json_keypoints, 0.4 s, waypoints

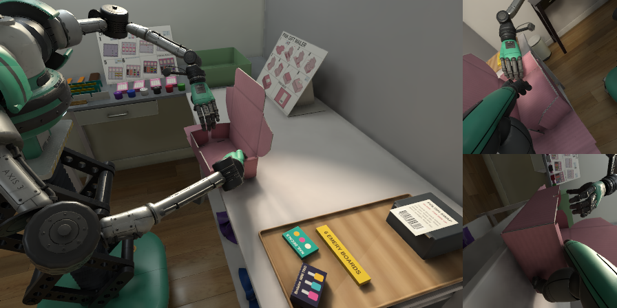R 548 -123 804, 55 22 -81, -15 98 16, 4, tips 17 47 122, 21 66 124, 4 67 125, -12 68 121, -27 70 109. L 474 147 871, -1 -1 -100, -6 100 -1, 96, tips 15 37 107, 21 -130 107, 4 -130 108, -13 -131 104, -31 -125 83. Base. Camera 364 -720 1346, 20 78 -59, 96 -27 -3
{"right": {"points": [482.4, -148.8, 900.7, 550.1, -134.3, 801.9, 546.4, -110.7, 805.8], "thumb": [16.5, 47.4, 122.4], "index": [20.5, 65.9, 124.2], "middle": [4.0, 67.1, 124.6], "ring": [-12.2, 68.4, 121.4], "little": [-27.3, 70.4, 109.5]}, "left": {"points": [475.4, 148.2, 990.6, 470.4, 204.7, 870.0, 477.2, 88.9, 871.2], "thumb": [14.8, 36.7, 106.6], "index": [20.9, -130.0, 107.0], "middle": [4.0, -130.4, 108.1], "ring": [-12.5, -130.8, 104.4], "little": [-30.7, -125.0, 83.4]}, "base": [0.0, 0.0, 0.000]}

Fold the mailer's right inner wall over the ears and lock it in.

{"right": {"points": [479.0, -149.2, 887.4, 549.3, -132.9, 791.0, 546.1, -113.4, 794.0], "thumb": [18.5, 70.2, 109.5], "index": [20.8, 56.7, 121.3], "middle": [4.2, 61.8, 122.6], "ring": [-12.1, 65.1, 120.4], "little": [-27.2, 68.9, 109.4]}, "left": {"points": [478.6, 173.5, 996.0, 454.9, 229.3, 877.4, 497.1, 121.3, 874.8], "thumb": [15.7, 36.0, 106.4], "index": [21.2, -129.4, 106.9], "middle": [3.9, -130.5, 108.1], "ring": [-12.4, -131.3, 104.8], "little": [-30.7, -125.3, 83.7]}}
